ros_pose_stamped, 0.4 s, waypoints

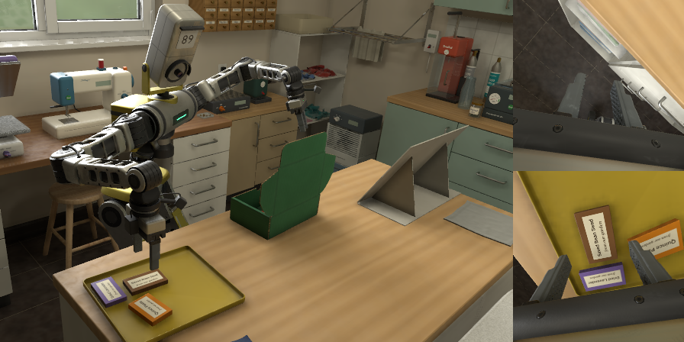R 324 -607 87, 0 0 -100, 83 -55 0, 76. L 488 316 171, 34 2 -94, 5 -100 0, 34. Base. Camera 831 -1465 756, -26 88 -40, 95 31 8
right_pose: {position: {x: 0.3242, y: -0.6069, z: 0.0871}, orientation: {x: -0.881, y: -0.472, z: -0.001, w: 0.000}}
right_gripper: {position: 0.0763}
left_pose: {position: {x: 0.4877, y: 0.3158, z: 0.1714}, orientation: {x: -0.984, y: -0.023, z: -0.174, w: 0.004}}
left_gripper: {position: 0.0344}
base: {forward: 0.0000, left: 0.0000, turn_left: 0.000}

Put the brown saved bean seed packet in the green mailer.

right_pose: {position: {x: 0.3218, y: -0.6045, z: 0.0218}, orientation: {x: -0.886, y: -0.465, z: 0.000, w: -0.002}}
left_pose: {position: {x: 0.4879, y: 0.3160, z: 0.1713}, orientation: {x: -0.984, y: -0.023, z: -0.174, w: 0.004}}
